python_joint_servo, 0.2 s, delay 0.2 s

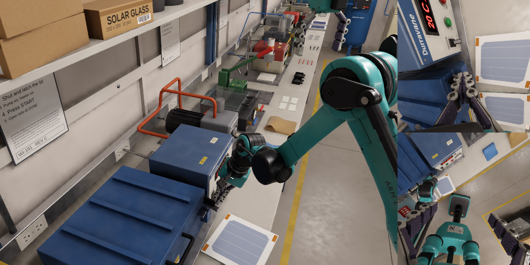R joints -19 34 61 0 90 19, 590 12 1528, 0 0 -100, 0 -100 0, 116. L joints 4 46 150 -13 75 -48, 614 276 1060, 25 24 -94, -67 -66 -34, 0. Torso joints 390. Camera -38 615 1779, 78 -32 -53, -38 -93 1
right.servo_j([-0.331, 0.598, 1.071, -0.001, 1.570, 0.331])
right.gripper.move(0.116)
left.servo_j([0.071, 0.797, 2.612, -0.230, 1.300, -0.829])
left.gripper.move(0.000)
torso.move(0.390)

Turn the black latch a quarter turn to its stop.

right.servo_j([-0.333, 0.598, 1.071, -0.002, 1.570, 0.333])
left.servo_j([0.120, 0.790, 2.623, -0.222, 1.292, -0.873])
